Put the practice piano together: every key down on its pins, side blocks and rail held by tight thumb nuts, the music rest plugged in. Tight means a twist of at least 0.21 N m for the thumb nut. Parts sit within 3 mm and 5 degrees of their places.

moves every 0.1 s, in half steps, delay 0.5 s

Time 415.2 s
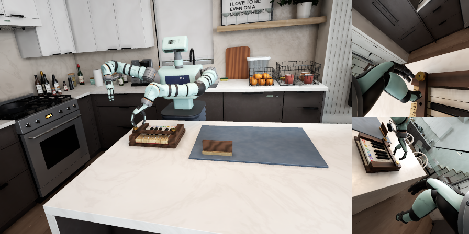C519 R391584602500600500522500402052t513509605i520573606m505574605e373538696 L444609543500600500586500551034t513484604i520437605m505438605e532574582

R565512418498456501500t501512498i500492499m500493499e532516384 L596496478502458499500
R567518417498458499500t500502500i500497500m500498500e529544387 L586498481501464498500
R564526421498460499500t500499500i500501500m500501500e531568387 L564502485501474498500
R561534424498460501500i500503500e540580390 L541502490500482500500
R556546427498462499500e551590397 L520502496500490500500
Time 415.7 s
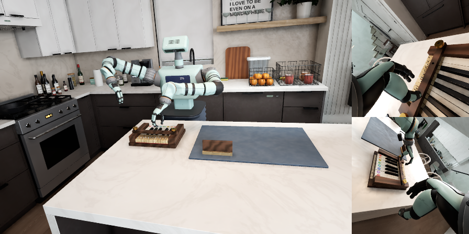C519 R408585578499600501560501420036t513515605i520564606m505563605e379531667 L472609536499600500556501583034t513484604i520437605m505438605e556573578

R551554433498464499500e563592404 L508498500
R543562448498472501500e563586425
R532564466498480501500e555576446
R518554482498488501500e538560468
R508540493e522544483
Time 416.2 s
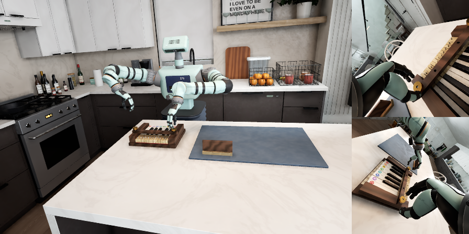C519 R425594556500600501586500448033t513516604i520562605m505563605e389548637 L487610532499600500537501593034t513484604i520437605m505438605e566572579

R502520499e510524493
hold
hold
hold
hold
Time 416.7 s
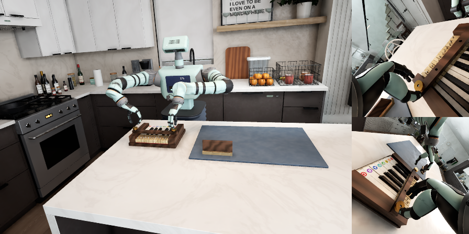C519 R432609547500600500593500464034t513516604i520563605m505563605e400566625 L487610532499600500536500593034t513484604i520437605m505438605e566572579

hold
hold
R498498507 L499498504
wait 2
L499496502
hold
